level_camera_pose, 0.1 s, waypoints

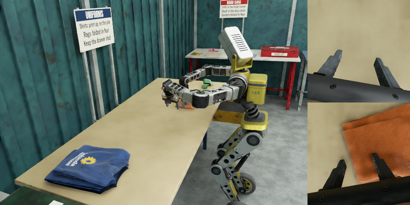R 208 772 1840, 2 100 4, 40 -4 91, 57. L 97 669 1581, 14 89 44, 88 9 -47, 69. Base. Camera 1620, -2 37 93, 100 5 0
R552693710502600504540496591057 L524667645514589544588509453069 B500500500

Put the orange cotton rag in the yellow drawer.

R552694710
